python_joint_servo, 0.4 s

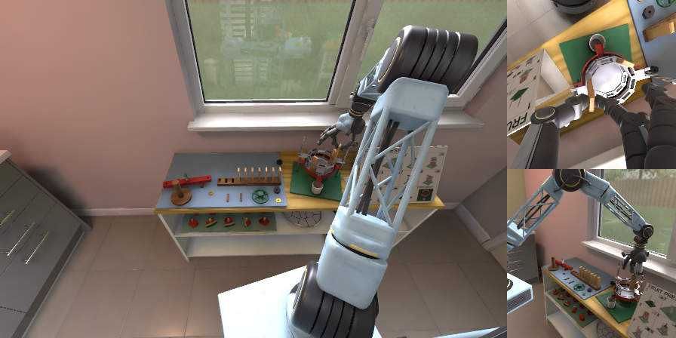R joints 42 38 5 88 1 54 -82, 649 -449 261, 4 6 -100, 73 68 7, 4, tips 0 -15 175, 30 95 176, 0 12 178, -30 99 175. Torso joints 507. Camera 17 180 919, 66 -19 -72, -28 -96 0
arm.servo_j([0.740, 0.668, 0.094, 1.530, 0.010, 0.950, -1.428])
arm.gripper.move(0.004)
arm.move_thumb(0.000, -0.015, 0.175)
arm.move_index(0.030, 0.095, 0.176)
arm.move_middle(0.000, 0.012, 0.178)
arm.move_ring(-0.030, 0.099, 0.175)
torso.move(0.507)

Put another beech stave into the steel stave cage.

arm.servo_j([0.723, 0.706, 0.067, 1.547, 0.031, 0.894, -1.447])
arm.gripper.move(0.000)
arm.move_thumb(0.000, -0.002, 0.169)
arm.move_middle(0.000, -0.009, 0.168)
